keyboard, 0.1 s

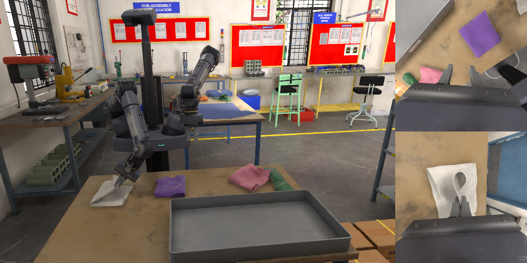R -389 603 1046, -63 78 1, -78 -63 1, 3. L -38 418 1141, 1 99 -14, -77 10 63, 40. Base. Camera 665, -1 32 95, 100 3 0

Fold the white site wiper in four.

R> d3 f2 j2
